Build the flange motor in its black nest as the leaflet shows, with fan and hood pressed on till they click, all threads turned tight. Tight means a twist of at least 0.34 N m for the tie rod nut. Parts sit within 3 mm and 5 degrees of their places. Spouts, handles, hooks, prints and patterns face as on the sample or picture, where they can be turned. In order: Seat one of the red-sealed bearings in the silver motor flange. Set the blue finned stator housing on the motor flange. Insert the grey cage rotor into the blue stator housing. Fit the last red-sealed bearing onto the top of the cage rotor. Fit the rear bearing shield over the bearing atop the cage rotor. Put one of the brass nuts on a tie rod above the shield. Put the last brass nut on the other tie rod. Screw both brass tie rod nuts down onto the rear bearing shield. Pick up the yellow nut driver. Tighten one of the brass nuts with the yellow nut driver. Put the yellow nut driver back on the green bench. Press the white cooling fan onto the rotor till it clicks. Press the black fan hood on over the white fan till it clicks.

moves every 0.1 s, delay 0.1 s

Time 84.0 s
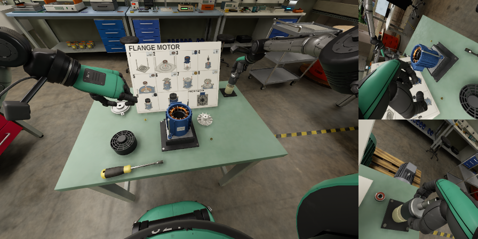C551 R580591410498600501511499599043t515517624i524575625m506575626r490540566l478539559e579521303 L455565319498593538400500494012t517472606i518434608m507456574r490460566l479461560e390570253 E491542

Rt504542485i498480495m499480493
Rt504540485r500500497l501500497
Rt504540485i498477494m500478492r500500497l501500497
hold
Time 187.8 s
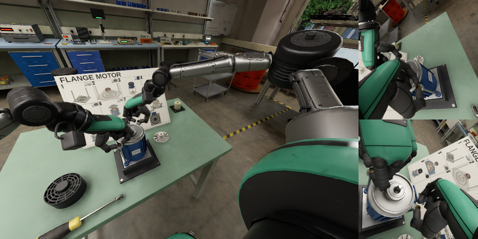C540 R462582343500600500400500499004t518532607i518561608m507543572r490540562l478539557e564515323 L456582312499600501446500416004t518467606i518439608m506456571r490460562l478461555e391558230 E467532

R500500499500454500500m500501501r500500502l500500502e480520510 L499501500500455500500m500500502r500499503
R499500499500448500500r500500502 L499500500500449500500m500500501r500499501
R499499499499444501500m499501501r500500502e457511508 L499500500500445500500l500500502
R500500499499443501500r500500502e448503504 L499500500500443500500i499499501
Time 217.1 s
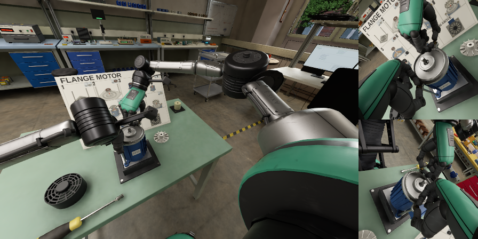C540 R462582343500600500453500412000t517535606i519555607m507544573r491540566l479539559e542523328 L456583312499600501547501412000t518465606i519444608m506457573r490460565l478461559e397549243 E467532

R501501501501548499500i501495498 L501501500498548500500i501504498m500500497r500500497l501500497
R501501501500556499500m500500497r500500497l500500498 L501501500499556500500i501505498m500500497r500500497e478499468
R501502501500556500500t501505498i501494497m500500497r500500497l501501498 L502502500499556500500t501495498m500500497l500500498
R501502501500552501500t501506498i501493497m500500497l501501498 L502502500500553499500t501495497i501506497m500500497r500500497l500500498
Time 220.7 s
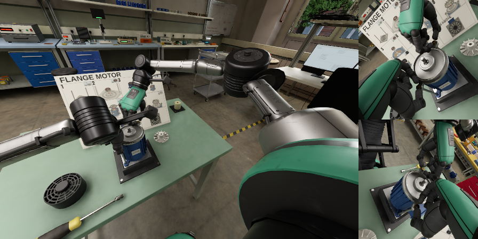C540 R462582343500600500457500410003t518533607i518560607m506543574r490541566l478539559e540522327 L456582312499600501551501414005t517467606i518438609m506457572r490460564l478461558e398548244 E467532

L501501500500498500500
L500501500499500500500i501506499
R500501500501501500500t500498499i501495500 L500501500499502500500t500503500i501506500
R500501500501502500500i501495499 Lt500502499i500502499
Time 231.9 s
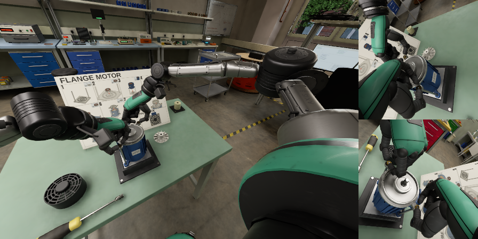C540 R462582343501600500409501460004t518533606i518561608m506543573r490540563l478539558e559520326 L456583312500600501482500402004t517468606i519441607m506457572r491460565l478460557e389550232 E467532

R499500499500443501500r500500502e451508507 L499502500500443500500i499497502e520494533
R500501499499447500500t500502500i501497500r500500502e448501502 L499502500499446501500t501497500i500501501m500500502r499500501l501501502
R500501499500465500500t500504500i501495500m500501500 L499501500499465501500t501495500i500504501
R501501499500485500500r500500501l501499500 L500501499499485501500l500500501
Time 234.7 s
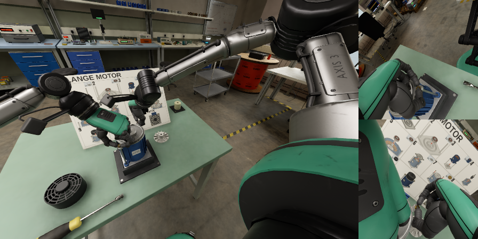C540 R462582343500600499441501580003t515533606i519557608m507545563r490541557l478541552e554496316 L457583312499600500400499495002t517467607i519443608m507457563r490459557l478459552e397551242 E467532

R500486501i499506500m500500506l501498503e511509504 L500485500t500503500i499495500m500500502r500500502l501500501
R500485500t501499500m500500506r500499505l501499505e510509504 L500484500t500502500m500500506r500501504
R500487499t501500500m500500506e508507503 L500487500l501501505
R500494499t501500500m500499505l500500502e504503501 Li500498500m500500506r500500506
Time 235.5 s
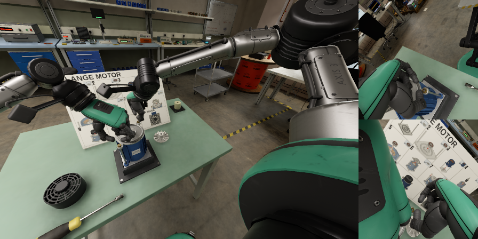C540 R462576343500600499441501580007t517531606i518563608m507544572r490540564l478539558e558499318 L457576312499600501400499496007t517469606i518437608m507457573r490460564l478460557e397548243 E467532

Rr500500502
L501500499l500500501
Rl501500500
Ll500501501
hold
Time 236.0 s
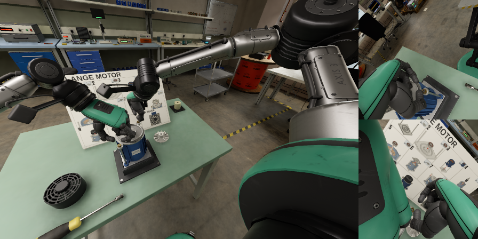C540 R462576343500600499441501580007t517531606i518563608m507544574r490540566l479539559e558499318 L457576312499600501400499496007t517469607i518437608m507457574r490460566l478461560e397548243 E467532

hold
R506494503
R512488506
R522479510
R530472514
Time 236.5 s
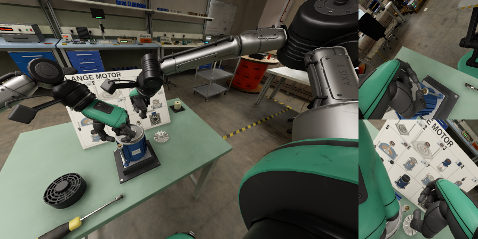C540 R467571346500600499441501581007t517531606i518563608m507544574r490540566l479539559e564499316 L457576312499600501400499496007t517469607i518437608m507457574r490460566l478461560e397548243 E467532

R535467516500499500500
R537465517
R538464518 L500500500
R537464518
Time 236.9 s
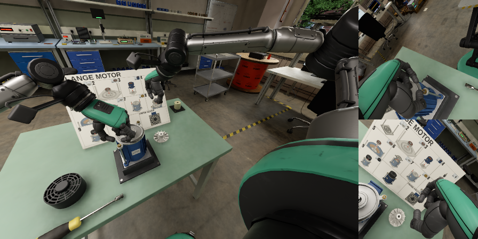C540 R481558352500600500440500580007t517531606i518563608m507544574r490540566l479539559e576502312 L457576312499600501400499496007t517469607i518437608m507457574r490460566l478461560e397548243 E467532

R537464518
R537464518e521514492
R538464519
R538464519
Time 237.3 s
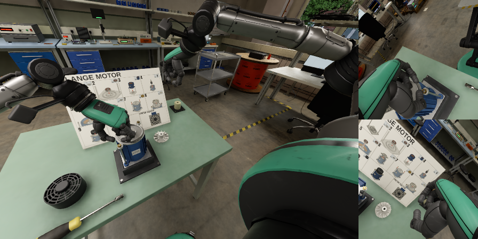C540 R499542361500600500440500580007t517531606i518563608m507544574r490540566l479539559e590509307 L457576312499600501400499496007t517469607i518437608m507457574r490460566l478461560e397548243 E467532

R538464518
R537464518
R535466517
R533469516
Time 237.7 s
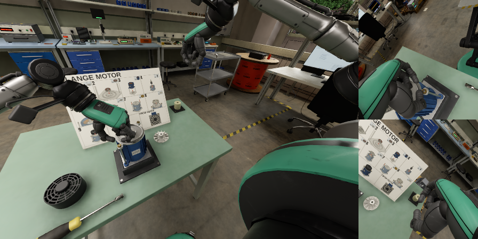C540 R515527368500600500440500580007t517531606i518563608m507544574r490540566l479539559e594511304 L457576312499600501400499496007t517469607i518437608m507457574r490460566l478461560e397548243 E467532

R525476512
R516484508
R507492504
R502497501
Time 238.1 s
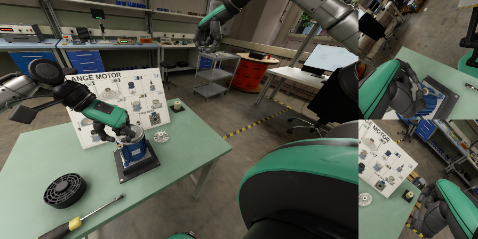C540 R523519372500600499440501580007t517531606i518563608m507544574r490540566l479539559e593509304 L457576312499600501400499496007t517469607i518437608m507457574r490460566l478461560e397548243 E467532

hold
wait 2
R501500500
R503499500
R506498501501501501500
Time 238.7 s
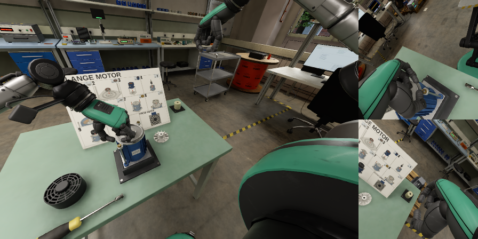C540 R523519372501600500440501580007t517531606i518563608m507544574r490540566l479539559e594509303 L457576312499600501400499496007t517469607i518437608m507457574r490460566l478461560e397548243 E467532

R508497501501502501500
R510497501501502501500e505502496
R512496501501503502500e506501494
R513496501501503503500e507502494
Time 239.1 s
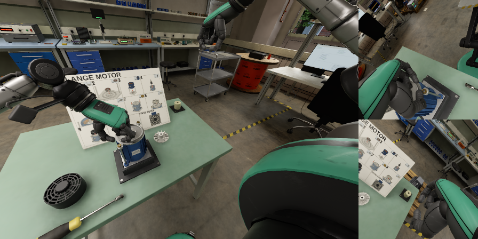C540 R526518373499600501442499581007t517531606i518563608m507544574r490540566l479539559e595511303 L457576312499600501400499496007t517469607i518437608m507457574r490460566l478461560e397548243 E467532

R514496501501503503500e508504493
R516496502501503503500e508505494
R517497502501503503500e508507494
R517497502501503504500e509508493
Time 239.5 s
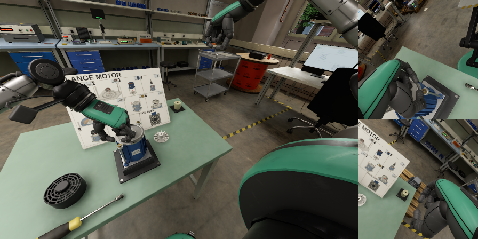C540 R532517373495600502446495584007t517531606i518563608m507544574r490540566l479539559e598512300 L457576312499600501400499496007t517469607i518437608m507457574r490460566l478461560e397548243 E467532

R516499501501503504500e509508492
R516499501501503504500e508509494
R514500501501503505500e507511496
R513500501501502505500e508512494
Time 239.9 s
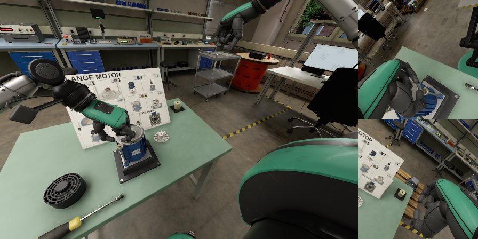C540 R539516374488599505451490586007t517531606i518563608m507544574r490540566l479539559e603517296 L457576312499600501400499496007t517469607i518437608m507457574r490460566l478461560e397548243 E467532

R510501501501501506500e506513497
R507501501501501506500e505514498
R504502501501500506500e504514499
R501501501501499506500e502513501
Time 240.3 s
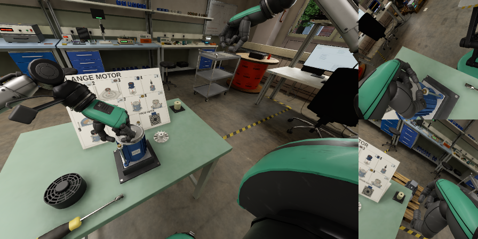C540 R543516375480598506453485587007t517531606i518563608m507544574r490540566l479539559e605522296 L457576312499600501400499496007t517469607i518437608m507457574r490460566l478461560e397548243 E467532

R497500500501498506500
R493500500501497505500
R489499500502497505500e499510506
R486498499502496505500e497509506
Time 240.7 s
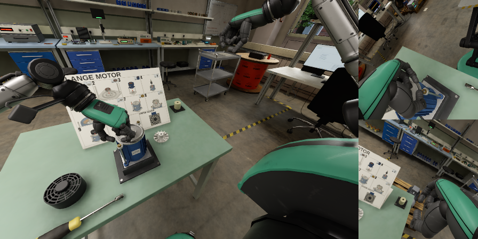C540 R541517375471595507452479585007t517531606i518563608m507544574r490540566l479539559e605529297 L457576312499600501400499496007t517469607i518437608m507457574r490460566l478461560e397548243 E467532

R483494498503495505500e494509509
R480493498503495504500e493508510
R478491497503495503500e492504511 Le500498499
R477491496503494502500e491502511
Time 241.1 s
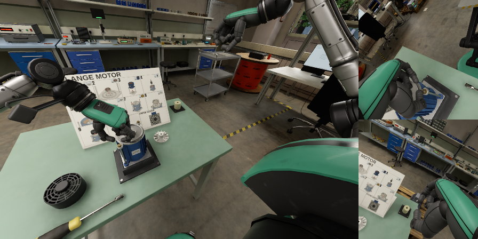C540 R533515375464593509448472581007t517531606i518563608m507544574r490540566l479539559e602533302 L457577312499600501400499496007t517469607i518437608m507457574r490460566l478461560e397548243 E467532

R477492495503494500500e491499511 Le499500500
R479497496501495498500e491497510
R483502497499495496500e491495509 Le499499500
R486507498498496494500e492494509
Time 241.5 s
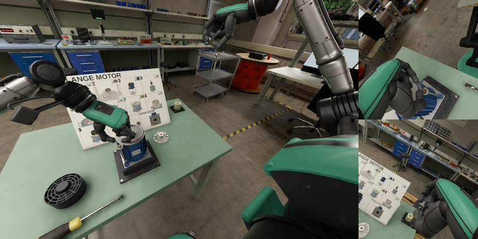C540 R524513373464593508441471576007t517531606i518563608m507544574r490540566l479539559e598532306 L457577312499600501400499496007t517469607i518437608m507457574r490460566l478461560e397548243 E467532

R490509499498497492500e493493506 Le499499500
R492509499497497492500e492491505
R494507498498498492500e493491504
R495506498498498492500e494489504 Le500503500
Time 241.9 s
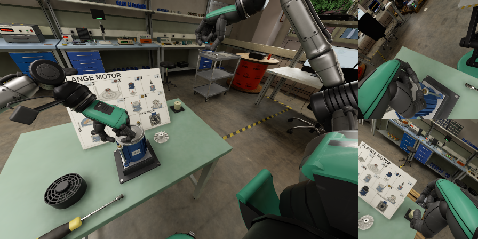C540 R520517373474597503435481574007t517531606i518563608m507544574r490540566l479539559e595528309 L457577312499600501400499496007t517469607i518437608m507457574r490460566l478461560e396547242 E467532

R498504499499499492500e495489502
R500503499499500492500e495490502
R500502499499500492500
R502502499499500493500e497490500
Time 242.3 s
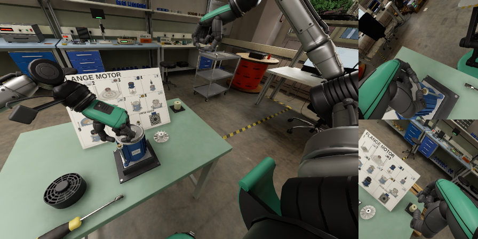C540 R520518372485599501433489573007t517531606i518563608m507544574r490540566l479539559e593524309 L457576312499600501400499496007t517469607i518437608m507457574r490460566l478461560e397548242 E467532

R502501500500500494500
R503500500500501494500e499491498
R503501500500501495500
R503499499500500496500
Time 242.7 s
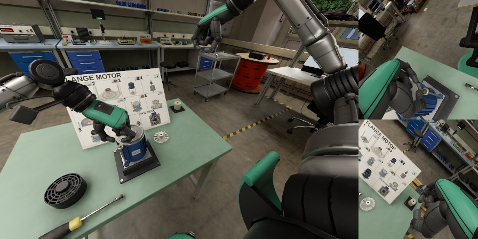C540 R521519372495600500433497574007t517531606i518563608m507544574r490540566l479539559e592520310 L457577312499600501400499496007t517469607i518437608m507457574r490460566l478461560e396548243 E467532

R503500500500500496500e500494498
R503499500500501497500e500494498
R503499499e500496499
hold
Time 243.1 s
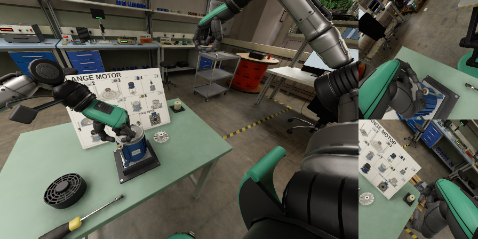C540 R522519372500600500433500574007t517531606i518563608m507544574r490540566l479539559e592518309 L457576312499600501400499496007t517469607i518437608m507457574r490460566l478461560e396548243 E467532

hold
hold
Rt501499502i500502503m500500502
R500499500t501492510i498511512m499499512r500500504l500499501
Rt501479517i499526517m498513534r499500526l501497516
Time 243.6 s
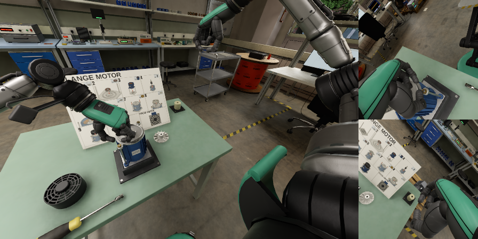C540 R523519372500600500433500574008t517530607i518564610m507543575r490540566l479539559e592518309 L457576312499600501400499496007t517469607i518437608m507457574r490460566l478461560e397548243 E467532

Rt500467516i501536513m497543547r496531552l499511540
Rt498468508i504527505m498555537r497560550l493545546
Rt497477500m500546517r498559529l492566526
Rt498488497i503506498m500527502r500539505l495550505
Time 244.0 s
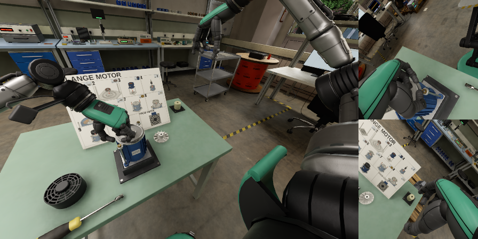C540 R523519372500600500433500574075t518499625i518600626m504578623r487565617l478549599e592518309 L457576312499600501400499496007t517469607i518437608m507457574r490460566l478461560e396548243 E467532

Ri502504499m500513500r501517498l499526493
Rt499498499l500508496
Rr500504499
hold
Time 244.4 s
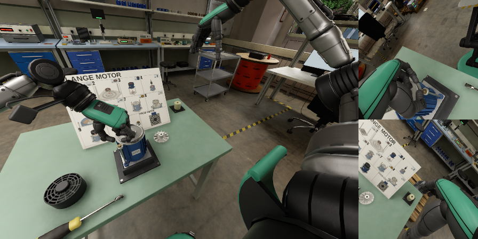C540 R523519372500600500433500574096t515488623i521606624m504606625r488605622l472602603e592518309 L457576312499600501400499496007t517469607i518437608m507457574r490460566l478461560e396548243 E467532

Rl500501500
Rl500501500
R498500497t500511502i500495501m500495500r500494500l500497502 L498498499500498500500
R493501492t500517502i500490501m500489500r500489500l500493504 L493495498501496500500
R485503484t500517501i500488501m500489500r500488500l500491504 L484491497503493501500
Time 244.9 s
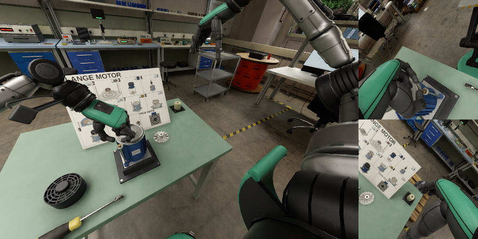C540 R522519371500600500433500574095t515493624i521602625m504604625r487603621l472602603e592518309 L457576312499600501400499494007t517469607i518437608m507457574r490460566l478461560e395547241 E467532

R476505473t500512500i500488500m500489500r500488500l500491504 L474486495505489502500
R469506465t500511500i500489500m500488500r500487500l500492503 L467481493507485503500
R465507461t500507500i500489500m500488500r500488500l500491502 L464479492507483504500
R463507460i500501500m500497500r500496500l501494501e493490502 L463478492507483504500
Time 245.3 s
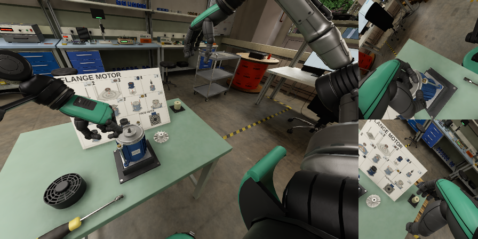C540 R511522360500600500433500574062t515510624i521587626m504588626r488587621l472591608e591518309 L445570310495600508403497476007t517469607i518437608m507457574r490460566l478461560e388545231 E467532

R463507461t500507500i500499500r500498500l500496500 L462478493507483504500
R464507461499500500500t501500500i500499500m500498500r500498500l500498500 L462478493507483504500
R464508460t500499500i500496500m500495500r500497500l500497500 L462478493507483504500e488488468
R463508460t500498500i500496500 L463478492507483503500
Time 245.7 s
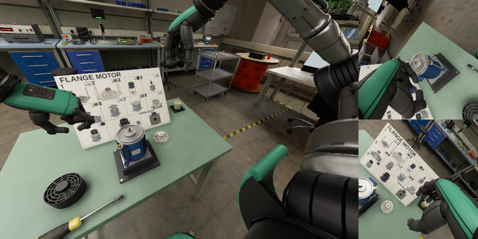C540 R495525343500600500433500574055t515515625i521584626m504585626r488582621l472585609e586512311 L429560308486598516412495452007t517469607i518437608m507457574r490460566l478461560e382540218 E467532

R463508461500500500500t500502500i500499500m500500499l500498500 L463478492507483504500
R464508461t500508499i500497499m500500499e476479505 L464479493507483504500
R464507461t500499500i500499500m500499500e473476503 L465480494507484504500
R464507460t500497500i500498500m500497500e469477503 L470483494506486503500
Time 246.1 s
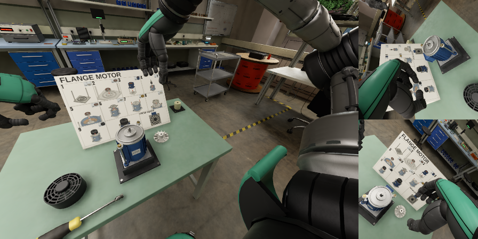C540 R480529326501600500433501574049t515518624i521581625m504583625r488581621l472583609e576504314 L413551305476595522427498431007t517469607i518437608m507457574r490460566l478461560e379537207 E467532

R464509461e465479502 L479488496504490502500
R465510462t500498500m500499500e464480501 L487492498502494501500
R466513464e463481499 L495496500501497501500
R468517466 L499499500
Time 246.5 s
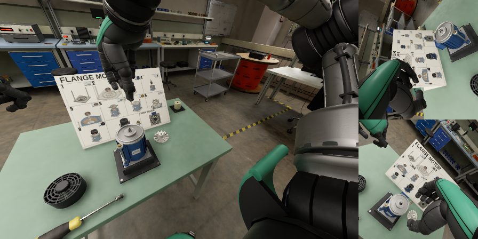C540 R464532310501600500433501574052t515513624i521580625m504580625r488581621l472583609e561495314 L404547304471593523437500422007t517469607i518437608m507457574r490460566l478461560e379536203 E467532

R470521468500500500500
R472524469
R473529471e463492496
R476534474e463495495
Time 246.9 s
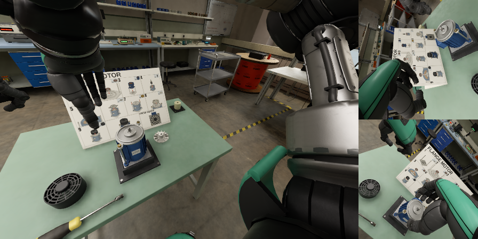C540 R451542296501600499433501574052t515513624i521580625m504580625r488581621l472583609e544491313 L404547304471593524437500422007t517469607i518437608m507457574r490460566l478461560e379536203 E467532

R478537476e463499495
R479541477
R480544478 L500499500
R481545480
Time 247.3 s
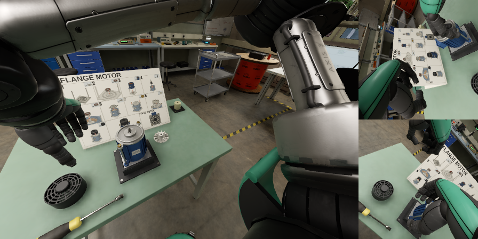C540 R441559286501600499433501574052t515513624i521580625m504580625r488581621l472583609e527492311 L404547304470593523437500422007t517469607i518437608m507457574r490460566l478461560e379536203 E467532

R481546480e460511492
R482546480e460512489
R482546479
R481546479
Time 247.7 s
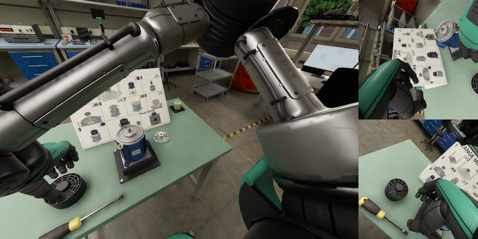C540 R433579278501600499433501574052t515513624i521580625m504580625r488581621l472583609e510498308 L404547304471593524437500422007t517469607i518437608m507457574r490460566l478461560e379536203 E467532

R481546480e462535493
R482545480e467551501
R483543481e473559503
R485536484e480557501
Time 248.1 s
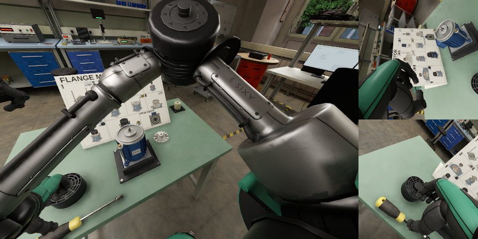C540 R425598269501600499433502574052t515513624i521580625m504580625r488581621l472583609e495517306 L404547304471593524437500422007t517469607i518437608m507457574r490460566l478461560e379536203 E467532

R490526488e488543499
R494516493e494527499
R497506497e497511498
Re500505501
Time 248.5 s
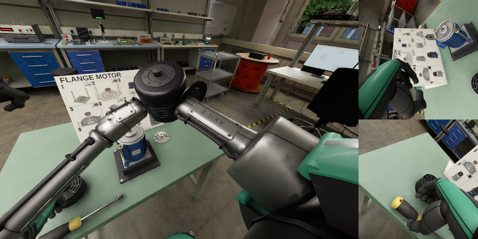C540 R421608265501600499433502574052t515513624i521580625m504580625r488581621l472583609e492530306 L404547304471593524437500422007t517469607i518437608m507457574r490460566l478461560e379536203 E467532

hold
hold
hold
R501499500
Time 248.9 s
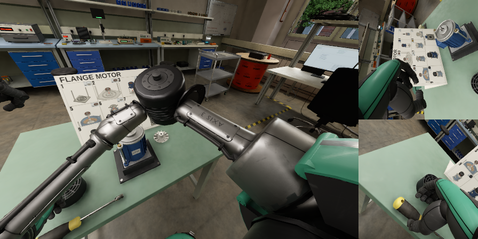C540 R421608264501600499433501574052t515513624i521580625m504580625r488581621l472583609e492530306 L404546304471593524437500422007t517469607i518437608m507457574r490460566l478461560e379536203 E467532

hold
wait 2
R499506499e499510500
R497512498e499521500
R497515498e500527500
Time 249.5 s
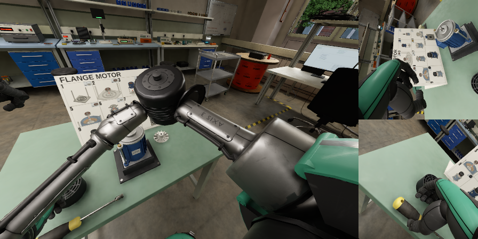C540 R421610264501600499433501574052t515513624i521580625m504580625r488581621l472583609e492534306 L404546304471593524437500422007t517469607i518437608m507457574r490460566l478461560e379536203 E467532

R498515499e501526500
R500515500e501522500
R500513500e501518499
R501507500
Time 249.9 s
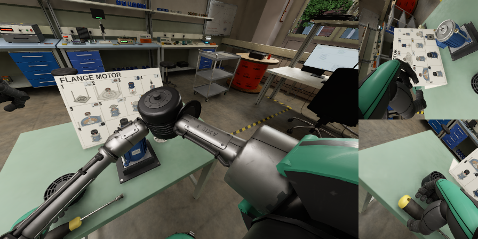C540 R420616264501600499433501574052t515513624i521580625m504580625r488581621l472583609e492544306 L404547304471593524437500422007t517469607i518437608m507457574r490460566l478461560e379536203 E467532

R501502500500501500500
hold
Rt500503500i500497500m500498500r500497500l500496500
Rt500508500i500492500m500492500r500492500l500491500
